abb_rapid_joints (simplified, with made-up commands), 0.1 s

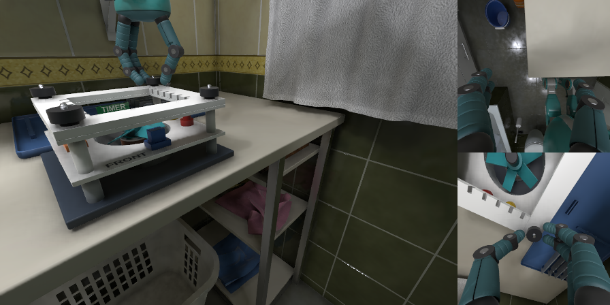R joints 107 67 -63 96 92 -96 17, 556 -213 851, 1 0 -100, 81 59 1, 29, tips 0 -23 145, 12 23 146, -12 22 147. L joints 77 82 -18 131 -75 111 -21, 382 268 904, 0 0 -100, 0 -100 0, 126, tips 0 75 145, 12 -74 147, -12 -74 147. Torso joints 339. Base. Head -40 26. Camera 160 -59 891, 69 -58 -44, -64 -77 0
T_ROB_R: MoveAbsJ [106.8,67.4,-62.9,95.9,92.4,-95.7,17.4], v10, fine, tool0;
T_ROB_R: g_MoveTo 28.7;
T_ROB_R: Set_thumb [0.0,-23.2,145.1];
T_ROB_R: Set_index [11.5,22.9,146.3];
T_ROB_R: Set_middle [-11.5,22.4,146.7];
T_ROB_L: MoveAbsJ [76.6,82.2,-17.6,130.7,-74.9,111.3,-20.7], v10, fine, tool0;
T_ROB_L: g_MoveTo 126.1;
T_ROB_L: Set_thumb [0.0,75.1,145.4];
T_ROB_L: Set_index [11.5,-74.1,146.5];
T_ROB_L: Set_middle [-11.5,-74.1,146.5];
Set_torso [339.5];
Set_base [0.0,0.0,0.0];
Set_head [-40.1,25.9];

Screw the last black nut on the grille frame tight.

T_ROB_R: MoveAbsJ [106.4,67.1,-62.4,95.8,91.9,-96.2,-12.6], v20, fine, tool0;
T_ROB_R: g_MoveTo 29.0;
T_ROB_R: Set_thumb [0.0,-23.3,145.1];
T_ROB_R: Set_index [11.5,23.0,146.2];
T_ROB_R: Set_middle [-11.5,22.5,146.7];
